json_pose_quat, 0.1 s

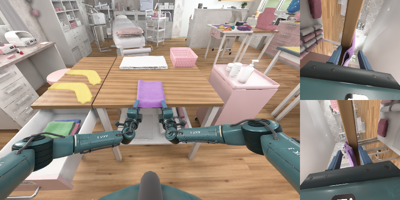R 632 -75 798, 99 15 -3, -3 -2 -100, 50. L 628 73 803, 99 -15 -5, 5 2 100, 50. Base. Head 0 40. Camera 114 0 1280, 77 0 -64, 0 -100 0
{"right": {"position": [0.632, -0.075, 0.798], "rotation": [0.523, -0.549, 0.464, -0.458], "gripper": 0.050}, "left": {"position": [0.628, 0.073, 0.803], "rotation": [0.530, 0.541, 0.480, 0.443], "gripper": 0.050}, "base": [0.000, 0.000, 0.000], "head": [0.002, 0.700]}

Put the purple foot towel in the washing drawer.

{"right": {"position": [0.632, -0.075, 0.799], "rotation": [0.525, -0.547, 0.461, -0.460], "gripper": 0.010}, "left": {"position": [0.628, 0.074, 0.803], "gripper": 0.010}}
